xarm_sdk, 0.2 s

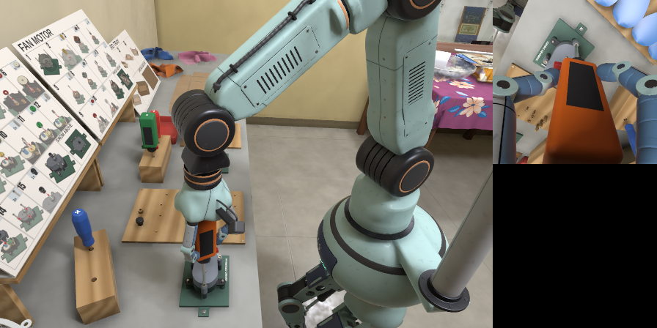R 384 152 207, 0 1 -100, 99 12 0, 41, tips 0 -25 145, 29 17 146, -22 15 145. Base. Camera 357 527 671, -9 -80 -60, -100 5 8
arm.set_servo_cartesian([384.0, 152.2, 206.8, 179.9, -0.4, 97.0])
arm.set_gripper_position(243)
arm.move_thumb(0.0, -24.6, 145.2)
arm.move_index(29.4, 17.1, 145.9)
arm.move_middle(-21.7, 14.8, 145.5)
base.move(0.0, 0.0, 0.0)

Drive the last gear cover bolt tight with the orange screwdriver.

arm.set_servo_cartesian([383.6, 151.4, 203.9, 180.0, 0.1, 97.0])
arm.set_gripper_position(155)
arm.move_thumb(2.0, -4.8, 136.3)
arm.move_index(-9.4, -2.2, 123.0)
arm.move_middle(11.5, 2.9, 125.5)
